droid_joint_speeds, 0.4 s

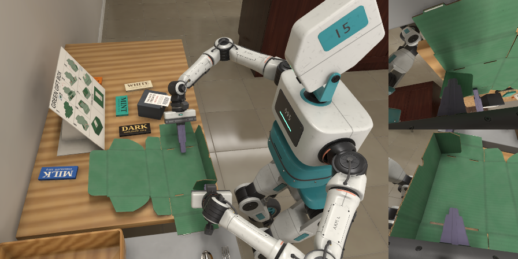R joints 88 53 -100 94 -60 58 -64, 481 -149 19, -1 58 -81, 100 4 1, 0. L joints 70 54 -78 103 -61 61 -61, 425 80 52, -11 -74 -67, 99 -14 -1, 0. Torso joints 277. Base. Camera 623 711 1018, -15 -69 -71, -98 17 4

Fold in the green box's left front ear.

[0.00, 0.00, 0.00, 0.00, 0.00, 0.00, 0.00, 1.00, -0.01, -0.17, -0.08, 0.18, -0.24, -0.22, 0.33, 1.00, -0.001, 0.000, 0.000, 0.000]
